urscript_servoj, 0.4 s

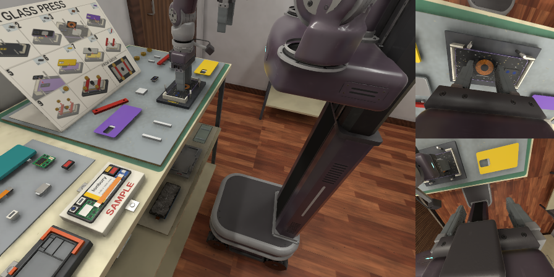R joints -7 -3 29 125 0 29 7, 314 -157 1057, 0 0 -100, 0 -100 0, 94. L joints -29 44 28 87 -1 21 29, 411 -4 882, 0 1 -100, 1 100 1, 50. Torso joints 793. Base. Camera 141 636 1253, 18 -71 -68, -95 -30 6
servoj([-0.1279, -0.0491, 0.5124, 2.1770, 0.0000, 0.5017, 0.1279]) # right
rq_move(0) # right
servoj([-0.5049, 0.7720, 0.4812, 1.5270, -0.0093, 0.3658, 0.5008]) # left
rq_move(120) # left
set_torso([0.793])
set_base([0.000, 0.000, 0.0000])

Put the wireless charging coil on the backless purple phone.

servoj([-0.5029, 0.7654, 0.4782, 1.5296, -0.0081, 0.3740, 0.4976]) # left
rq_move(207) # left
